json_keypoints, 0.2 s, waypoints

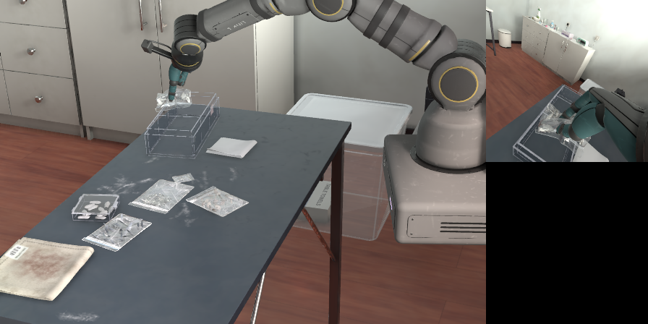R 625 -260 136, 37 -4 -93, -12 -99 0, 0, tips 9 28 105, 15 41 105, 5 38 53. Base. Camera 312 1308 754, 9 -89 -45, -100 -9 -3
{"arm": {"points": [580.2, -255.0, 247.4, 626.4, -250.4, 136.3, 623.9, -270.2, 136.2], "thumb": [8.6, 27.9, 104.7], "index": [15.0, 41.5, 105.1], "middle": [5.1, 37.7, 52.9]}, "base": [0.0, 0.0, 0.000]}

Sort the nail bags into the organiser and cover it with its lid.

{"arm": {"points": [580.3, -254.8, 223.1, 626.4, -250.2, 111.9, 623.9, -270.0, 111.9], "thumb": [14.0, 43.5, 99.1], "index": [16.5, 27.2, 98.3], "middle": [5.1, 37.7, 52.8]}}
